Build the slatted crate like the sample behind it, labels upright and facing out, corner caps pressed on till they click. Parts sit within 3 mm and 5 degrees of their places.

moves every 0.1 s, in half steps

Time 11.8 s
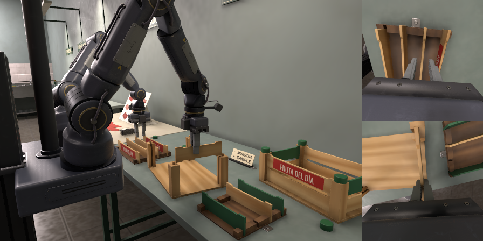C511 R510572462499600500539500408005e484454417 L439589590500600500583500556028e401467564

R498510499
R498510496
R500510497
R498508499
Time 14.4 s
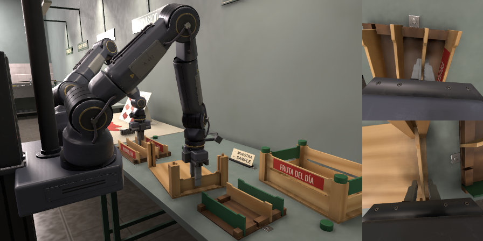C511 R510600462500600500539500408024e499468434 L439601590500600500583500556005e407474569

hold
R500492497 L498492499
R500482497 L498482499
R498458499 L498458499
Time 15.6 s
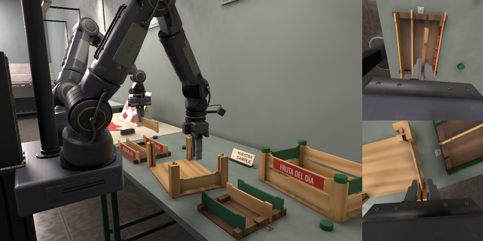C511 R511574458500600500528500404024e484454416 L443566579501600500584499554005e392453550

R522500431500564500500 L541482383500506500500
R522500424500568500500 L540496380500508500500
R522498424498566499500 L540498380498508499500
R522500424498568499500 L540500377497508500500
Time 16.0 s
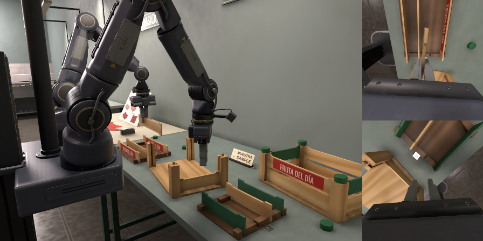C511 R516574444500600500484500401024e481452412 L452563555500600501587500550005e396450544

R523504427500568500500 L540500380497508500500
R523520427500566500500 L540500380500508500500
R521538428500564500500e527520490 L539498382500508500500
R519558434500560500500e544532495 L540498380498508499500
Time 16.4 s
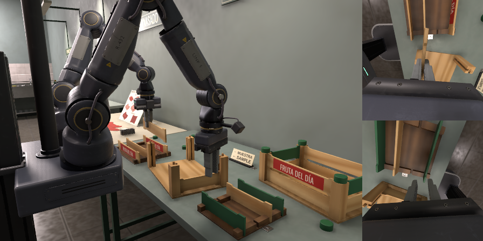C511 R522578427500600500435500424024e483454409 L462563528500600501590500544005e406450539

R515564444500550500504e550538500 L539502384498506499500
R509550464498532499500e539530504 L535514396498506499500
R504528481498518499500 L530526410498506499500
R500510493 L517530440
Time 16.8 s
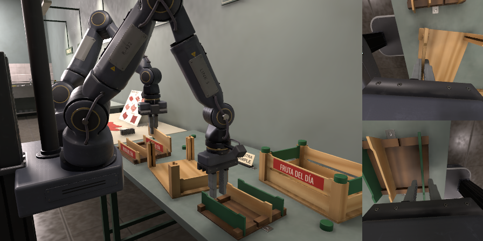C511 R524589419500600500418500443028e491460409 L470565506500600500592500540005e419452531

L508524469
L500512490
hold
R497498500500500500500
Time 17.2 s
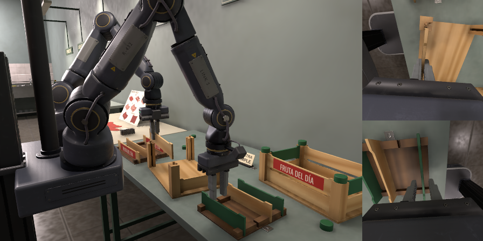C511 R524589419500600500417500444028e491460409 L471569502500600500592500540005e423454529

hold
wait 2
R498498503
R496498505 L498500503
hold
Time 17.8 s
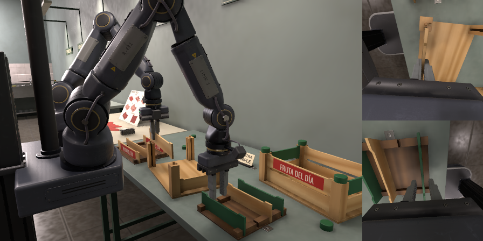C511 R524589419499600500417499444028e491460409 L471569502500600500592500540005e423454529

hold
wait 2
L497502500500502500500
L497508500
L497512500
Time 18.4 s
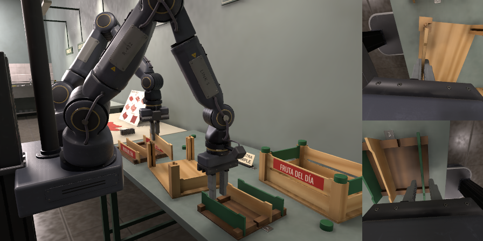C511 R524589419499600500417499444028e491460409 L471570502500600500592500539005e424454529

L497510500
L497510500
L498510499
L497512500
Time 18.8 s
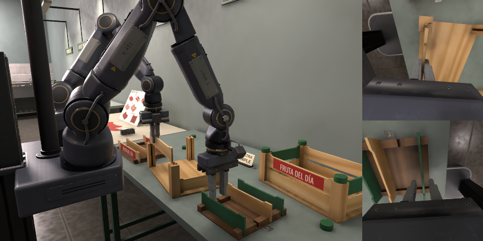C511 R524589419500600500417499444028e491460409 L471572502500600500592500539005e426455528

L497510500
L497510500
L497506500
L497502500
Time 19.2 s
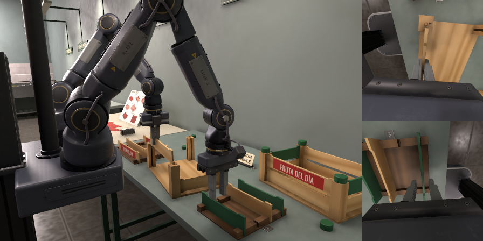C511 R524589419499600500417499444028e491460409 L471574502500600500592500539005e427456528

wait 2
R497506500 L497502500
R497518500 L497510500
R498538499 L497524500
R498552499 L497540500
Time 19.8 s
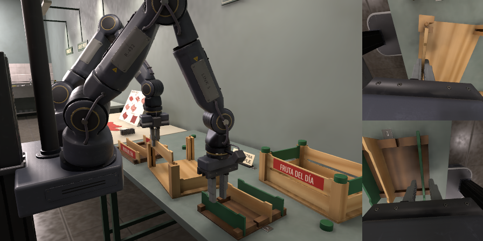C511 R524593419499600500417499444028e494463410 L471577502500600500592500539005e429457528

R498546499 L497554500
R497528500 L497560500
R497510500501500498500 L497562500
L497562500
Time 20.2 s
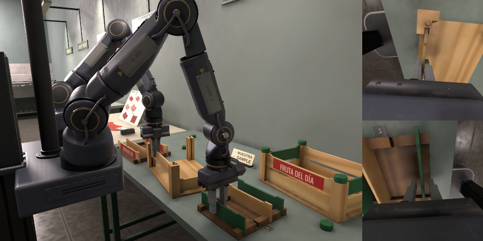C511 R524600419500600500417500444028e499468411 L471589502500600500592500539005e437463525

L497558500
L497548500
L497532500
R497498500500500500472 L498516499501500498519
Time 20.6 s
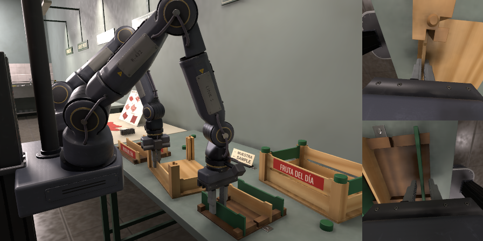C511 R524600419500600500417500444028e499468411 L471599502500600500592500539005e445469522

hold
L497502500
hold
hold
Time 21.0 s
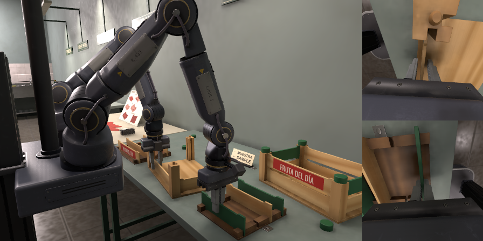C511 R524600419500600500417500444005e499468411 L471600502501600500592499539024e445470521

hold
hold
hold
hold
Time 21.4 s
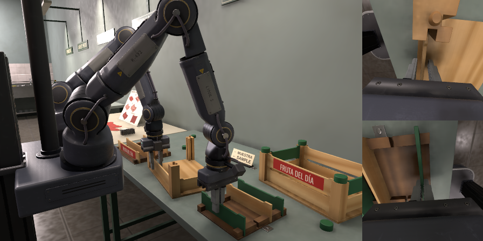C511 R524600419500600500417500444005e499468411 L471600502501600500592499539024e445470521

hold
hold
hold
hold
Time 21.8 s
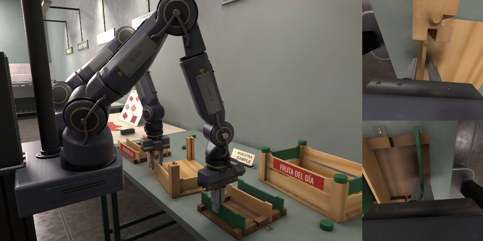C511 R524600419500600500417500444005e499468411 L471600502501600500592499539024e445470521

R499492502 L499492502
R499482502 L497482500
R496458505500496500500 L497458500
R493432512500490500500 L497434500
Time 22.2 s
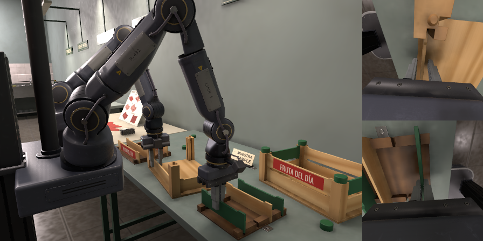C511 R524597419499600500418500443005e497465410 L471596502501600500592499539024e443467522

R488408529498476499500 L497410500
R482398547500460500500 L496400502500500500504
R479396562500444500500 L494398508
R475402569500436500500 L488406516
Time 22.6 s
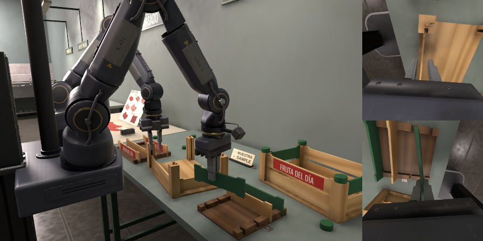C511 R521577428500600500436500423005e482453409 L471577503501600500592499539024e428457528

R473426572500434500500 L471432538499498502500
R475450574500434500500 L453456562499494502500
R475476574500434500500 L438482586500492500500
R475490574500434500500 L429494597500492500500
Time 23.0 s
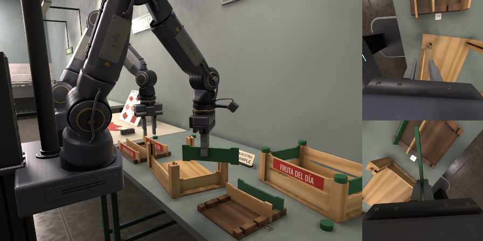C511 R517566443500600500478500402005e475450409 L462567514501600500591499542028e412451535

R473498572502434501500 L425498599500492500500
R475498574502434501500 L425498603502492501500
R478502566500442500500 L426500602502492501500
R481506556500450500500 L426502602500492500500
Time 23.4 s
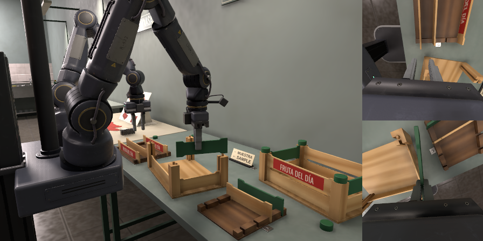C511 R512566457500600500524500403005e479451414 L447567535500600500588500547028e396449541

R486512535500466500500 L426512602500492500500
R492516517500484500500 L427528600502492501500
R495512506 L426554602502492501500
R499504502503498500500e508506496 L428576599502492501500
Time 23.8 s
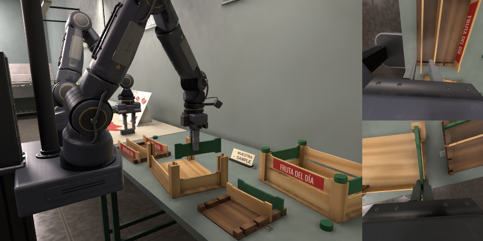C511 R510568462499600499539500408005e482453417 L432572556501600500585500552028e388450545

L431584591502492501500
R500498497500500500500 L443576575502494501500
L461554551
L480528527500498500500
